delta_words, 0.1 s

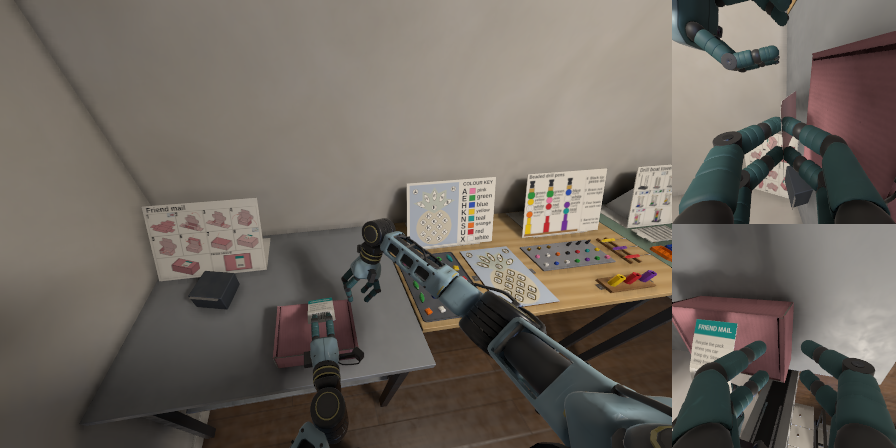R 66 610 380, -21 95 -24, 96 24 12, 35, tips 19 -26 131, 19 26 132, -19 25 131, -19 -25 131. L -39 607 295, -13 26 96, 3 97 -25, 0, tips 19 4 130, 19 -8 130, -19 -6 131, -19 5 130. Base. Camera 1545, 0 65 76, 100 0 0

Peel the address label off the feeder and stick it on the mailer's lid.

R right 0i500500500 L right 0t500492495i500514493m500516492r500486492 B500500500
